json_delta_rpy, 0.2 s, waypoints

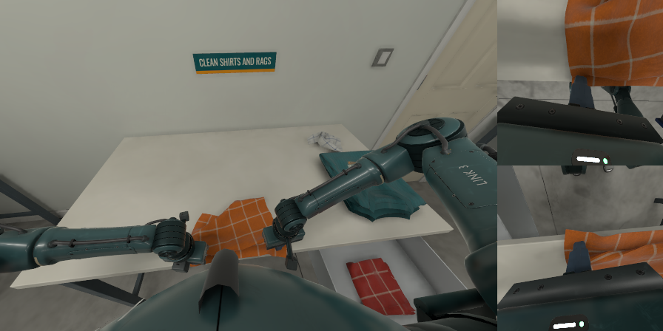R 317 -133 814, 4 1 -100, -14 99 0, 0. L 307 136 814, 9 -2 -100, -19 -98 0, 0. Base. Head -7 43. Camera 111 -10 1381, 73 -9 -68, -12 -99 0

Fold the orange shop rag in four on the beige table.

{"right": {"position": {"x": -6.1, "y": -0.2, "z": -1.0}, "rotation": {"roll": -0.5, "pitch": 0.1, "yaw": 3.0}}, "left": {"position": {"x": -7.4, "y": 0.8, "z": -1.0}, "rotation": {"roll": 0.8, "pitch": 2.4, "yaw": 0.5}}, "base": {"forward": -0.3, "left": 0.0, "turn_left": 0.0}, "head": {"pan": -0.1, "tilt": 0.0}}
